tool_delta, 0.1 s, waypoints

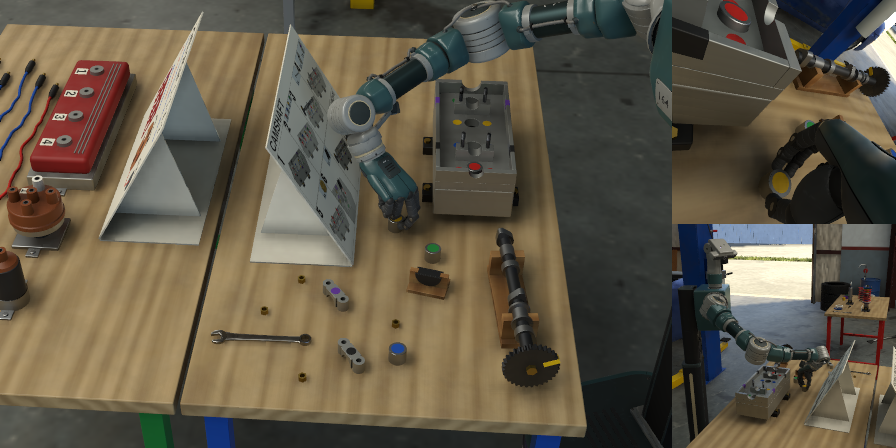R 115 1278 1549, -1 100 0, 75 1 -66, 23, tips 15 27 124, 24 65 125, 6 66 125, -10 41 59, -21 40 54. Base. Camera 1308, 0 64 77, 100 0 0

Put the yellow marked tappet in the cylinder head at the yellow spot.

R500500471500500500485t501511497i499493498m500494498r500501498l500501499 B500500500
